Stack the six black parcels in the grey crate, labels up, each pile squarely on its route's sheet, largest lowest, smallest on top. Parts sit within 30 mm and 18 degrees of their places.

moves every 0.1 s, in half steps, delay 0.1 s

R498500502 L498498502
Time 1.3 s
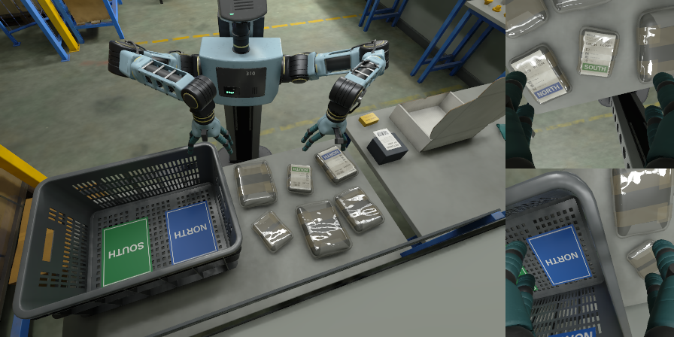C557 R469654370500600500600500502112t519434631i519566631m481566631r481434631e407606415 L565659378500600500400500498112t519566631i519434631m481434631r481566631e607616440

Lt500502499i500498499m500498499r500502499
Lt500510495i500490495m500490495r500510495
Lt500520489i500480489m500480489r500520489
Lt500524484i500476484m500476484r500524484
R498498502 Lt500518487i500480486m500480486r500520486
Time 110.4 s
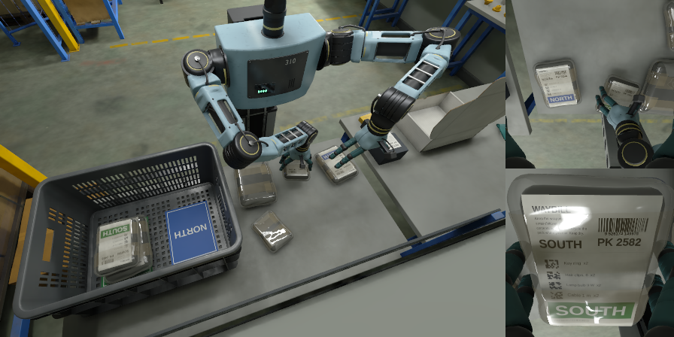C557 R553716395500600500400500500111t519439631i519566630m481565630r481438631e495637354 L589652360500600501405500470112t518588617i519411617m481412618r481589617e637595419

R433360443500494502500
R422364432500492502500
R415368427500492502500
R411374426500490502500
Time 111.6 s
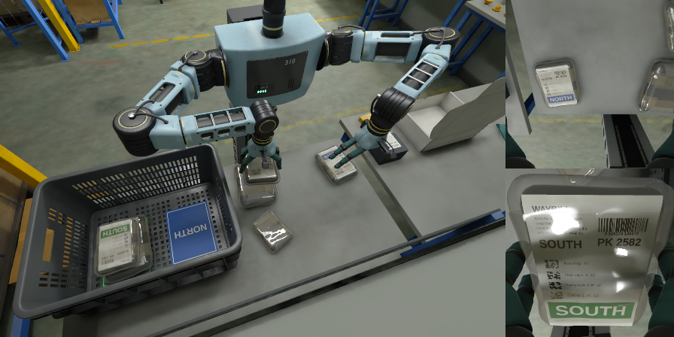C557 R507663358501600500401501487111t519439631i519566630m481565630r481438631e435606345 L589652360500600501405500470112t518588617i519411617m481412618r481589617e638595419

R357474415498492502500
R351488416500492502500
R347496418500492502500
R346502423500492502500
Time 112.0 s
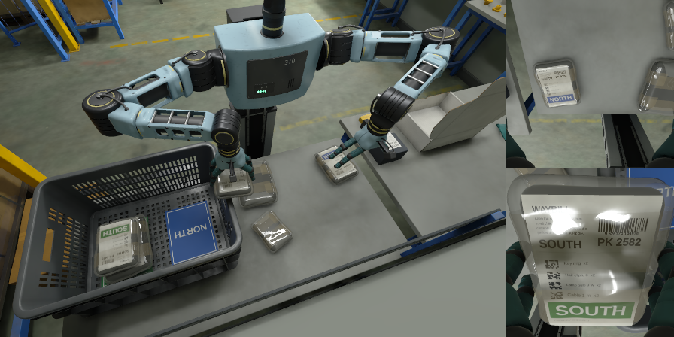C557 R485659344501600500402501482111t519439631i519566630m481565630r481438631e412606361 L589652360500600501405500470112t518588617i519411617m481412618r481589617e638595419

R346506425498492502500
R345508429498492502500
R341510431498492502500
R338506436498492502500
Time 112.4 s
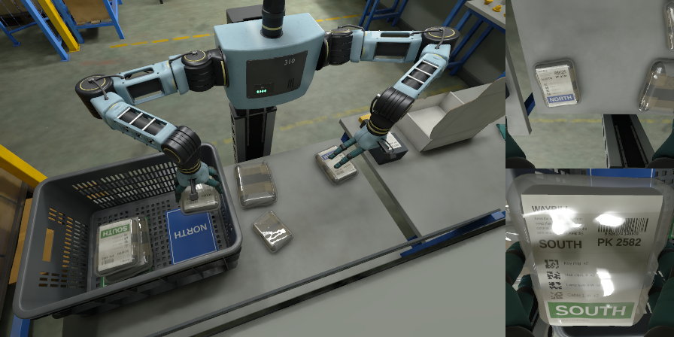C557 R463660333501600500402501478111t519439631i519566630m481565630r481438631e400609378 L589652360500600501405500470112t518588617i519411617m481412618r481589617e638595419

R336502438498492502500t500526503m500451502
R334496442498492502500
R335490446498492502500e491506525 Le500500498
R348486453500492502500e496506513
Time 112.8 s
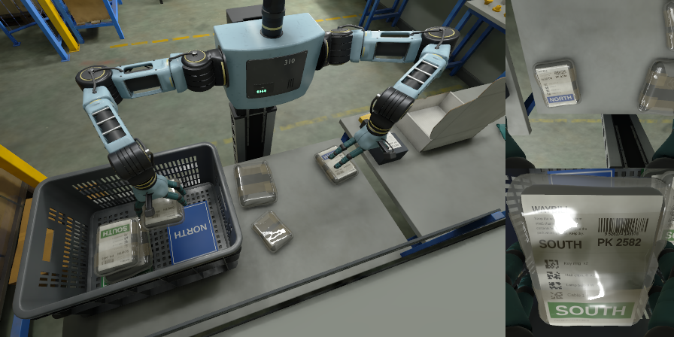C557 R433660321501600500404501473111t519439631i519566630m481565630r481438631e396609388 L588652360500600501405500470112t518588617i519411617m481412618r481589617e637595419

R367484462e500506502
R399488472501494504500
R429490482499496504500
R460492491
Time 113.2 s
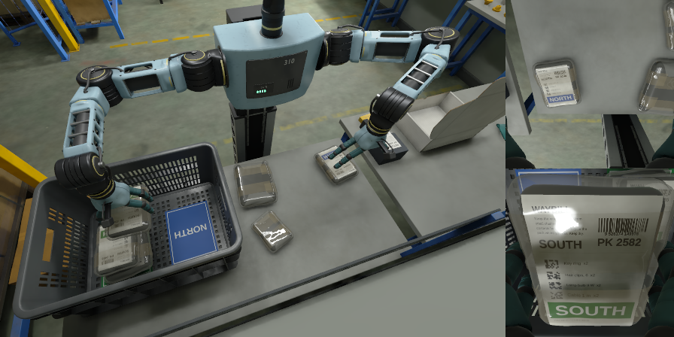C557 R414659316501600501405502470111t519439631i519566630m481565630r481438631e396610390 L588652360500600501405500470112t518588617i519411617m481412618r481589617e638595419

hold
hold
R500498502
hold
hold
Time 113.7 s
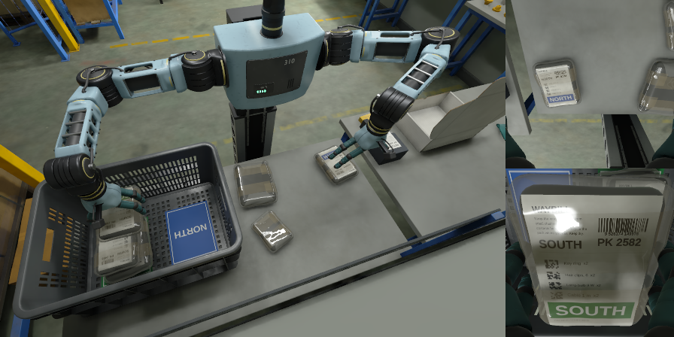C557 R409658314500600500405500469111t519439631i519566630m481565630r481438631e396610389 L588652360500600501405500470112t518588617i519411617m481412618r481589617e637595419

Rt500525504m500450502r500541503
hold
R505496503
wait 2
R503496504
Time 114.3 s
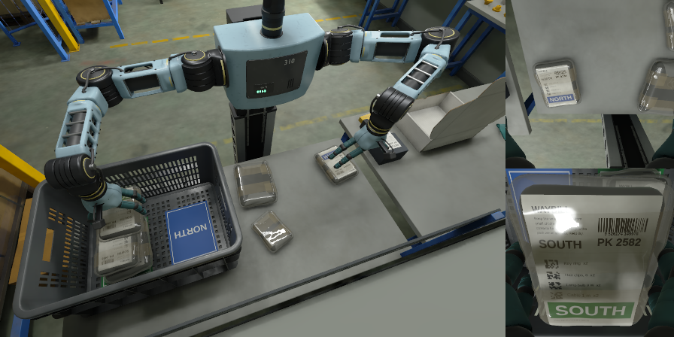C557 R409658314500600500405500469111t519438631i519566631m481564630r481438631e396610389 L588652360500600501405500470112t518588617i519411617m481412618r481589617e637595419

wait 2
B500497500
B500487499
B501472497
B501459496
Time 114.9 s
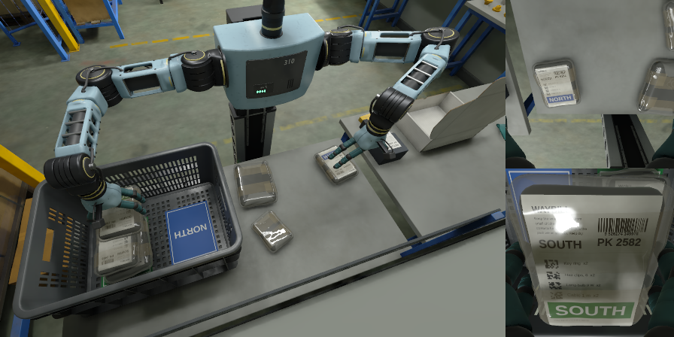C557 R408657314499600500405499469111t519438631i519566631m481564630r481438631e394610389 L588652360500600501405500470112t518588617i519411617m481412618r481589617e636595418

B501453496
Ri500457505m500449502 B501453496
B501461497
B501475498
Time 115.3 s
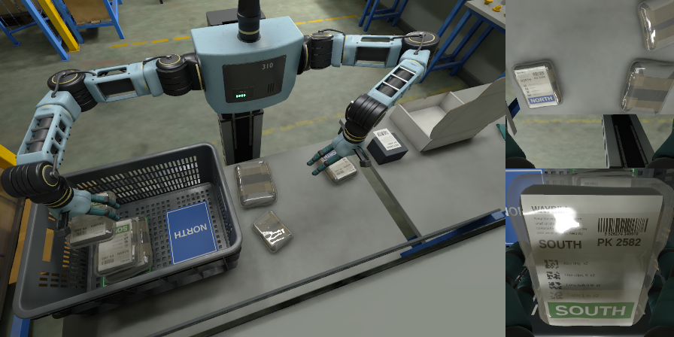C557 R388658309500600500405500470111t519438631i519566631m481564630r481437631e376610385 L568652353500600501404501471112t518588617i519411617m481412618r481589617e618595411

R515490508
hold
hold
hold
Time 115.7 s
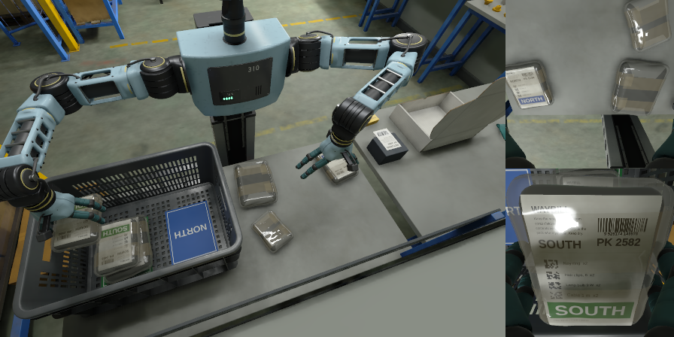C557 R383658308500600500405500470111t519438631i519565631m481564630r481437631e370610383 L563652351500600501404500472112t518588617i519411617m481412618r481589617e613595410

hold
hold
hold
hold
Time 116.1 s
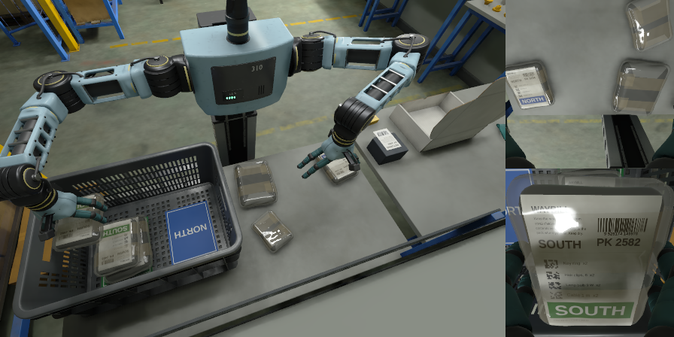C557 R382658308500600500405500470111t519438631i519565631m481564630r481437631e370610383 L562652351500600501404500472112t518588617i519411617m481412618r481589617e613595409

hold
R503508504
R500524502
R498550500
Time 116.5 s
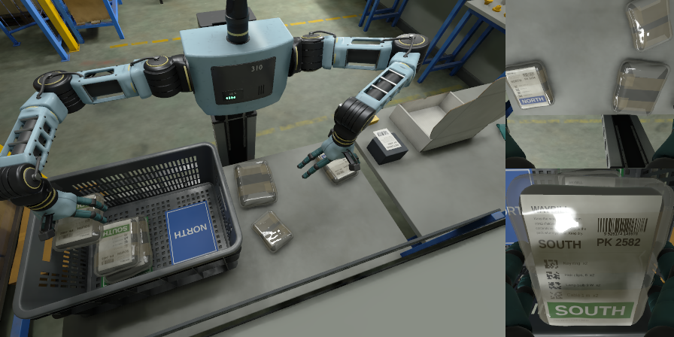C557 R383658308500600500405500470111t519438631i519565631m481564630r481437631e370610383 L563652351500600501404500472112t518588617i519411617m481412618r481589617e613595409

R500574500
R502602500
R502622500m500448502r500540503
R502636502
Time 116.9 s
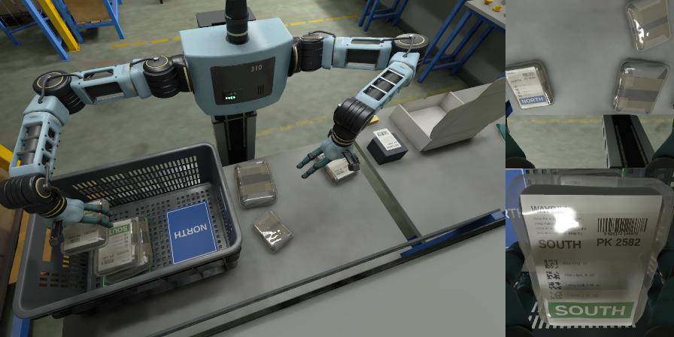C557 R383669307500600501405500470111t519438631i519565631m481564630r481437631e370610383 L562652351500600501404500472112t518588617i519411617m481412618r481589617e613595409

R502638502
R501626504
R500608502
R503584504
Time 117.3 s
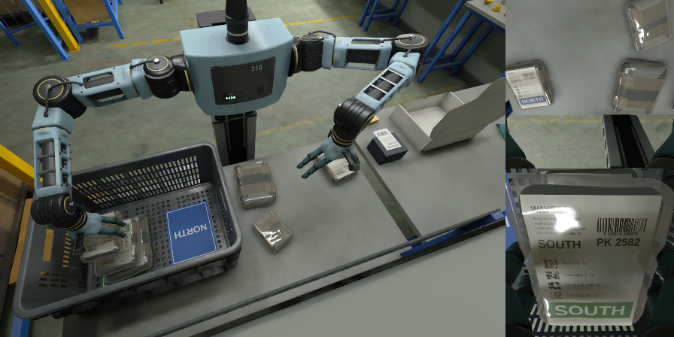C557 R383692307500600501405500470111t519438631i519565631m481564631r481437631e372611378 L563652351500600501404500472112t518588617i519411617m481412618r481589617e613595409

R503560504
R503536504
R502520502
hold
